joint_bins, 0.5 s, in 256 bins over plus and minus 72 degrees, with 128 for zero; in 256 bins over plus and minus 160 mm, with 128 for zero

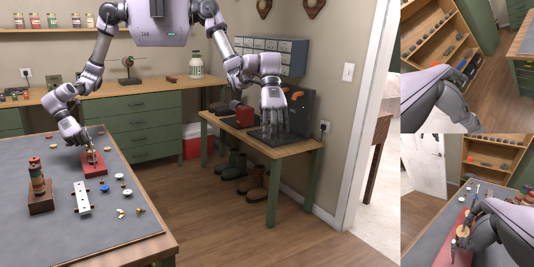R joints -5 25 103 60 -74 -19, 395 -268 101, -25 35 -90, 86 51 -4, 15, tips 15 26 124, 22 66 125, 5 45 63, -12 42 56, -28 40 51. L joints 24 25 91 25 -78 0, 592 425 254, 0 0 -100, -100 0 0, 96, tips 15 12 123, 26 -105 124, 5 -106 125, -16 -106 122, -40 -102 103. Torso joints 754. Base. Camera 1496 253 584, -93 -4 -36, -5 100 0

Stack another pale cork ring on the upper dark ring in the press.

128 128 127 128 128 128 53 127 122 129 128 134 129 128 128 128 128 128 128 128 128 128 128 128 128 128 128 128 255 128 128 128 128 128 128 128 128 128 128 128 128 128 128 128 128 128 128 128
